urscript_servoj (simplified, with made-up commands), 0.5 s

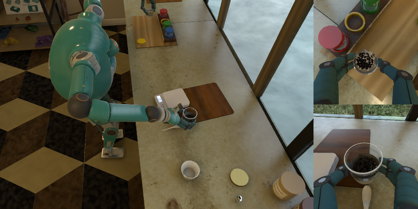R joints 117 113 -128 110 -67 8 -107, 519 -462 50, 80 23 -56, 28 -96 1, 62, tips 0 -43 145, 12 37 146, -12 36 146. L joints 65 116 -61 95 -47 67 -150, 409 500 84, 26 -33 -91, -79 -61 -1, 44, tips 0 31 145, 12 -30 146, -12 -31 146. Torso joints 464. Base. Camera 283 -1107 983, 7 62 -78, 99 -10 1
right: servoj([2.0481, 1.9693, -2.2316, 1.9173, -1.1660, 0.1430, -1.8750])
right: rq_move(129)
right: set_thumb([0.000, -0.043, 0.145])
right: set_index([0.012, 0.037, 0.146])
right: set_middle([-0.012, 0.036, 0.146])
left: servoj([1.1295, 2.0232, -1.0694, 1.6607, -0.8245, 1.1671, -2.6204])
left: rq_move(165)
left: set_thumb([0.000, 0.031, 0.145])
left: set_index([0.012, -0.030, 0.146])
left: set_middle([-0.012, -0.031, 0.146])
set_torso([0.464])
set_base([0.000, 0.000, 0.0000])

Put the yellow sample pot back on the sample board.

right: servoj([2.0467, 1.9691, -2.2301, 1.9175, -1.1765, 0.1431, -1.8671])
right: rq_move(158)
right: set_thumb([0.000, -0.004, 0.133])
right: set_index([0.012, 0.004, 0.137])
right: set_middle([-0.012, 0.004, 0.137])
left: servoj([1.0660, 1.9932, -1.1423, 1.6140, -0.7987, 1.0780, -2.7351])
left: rq_move(195)
left: set_thumb([0.000, 0.020, 0.142])
left: set_index([0.012, -0.021, 0.144])
left: set_middle([-0.012, -0.021, 0.144])
set_base([0.000, 0.000, 0.0001])
